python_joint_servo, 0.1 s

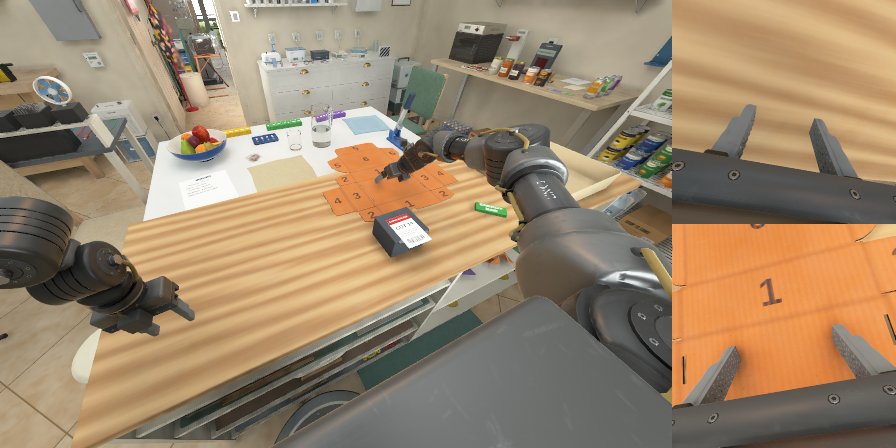R joints 90 47 -118 54 -29 6 -71, 742 -549 19, 62 -2 -79, -3 -100 0, 101. L joints 114 32 -125 127 -56 4 0, 428 211 63, 0 -9 -100, 0 -100 9, 60. Torso joints 690. Base. Head -24 46. Camera 121 -33 547, 63 -28 -72, -41 -91 0
right.servo_j([1.567, 0.828, -2.054, 0.942, -0.511, 0.097, -1.246])
right.gripper.move(0.101)
left.servo_j([1.996, 0.554, -2.185, 2.208, -0.973, 0.078, 0.001])
left.gripper.move(0.060)
torso.move(0.690)
base.move(0.000, 0.000, 0.000)
head.move(-0.421, 0.804)

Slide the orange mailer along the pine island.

right.servo_j([1.566, 0.803, -2.037, 1.003, -0.531, 0.034, -1.207])
left.servo_j([1.996, 0.553, -2.184, 2.205, -0.974, 0.081, -0.001])
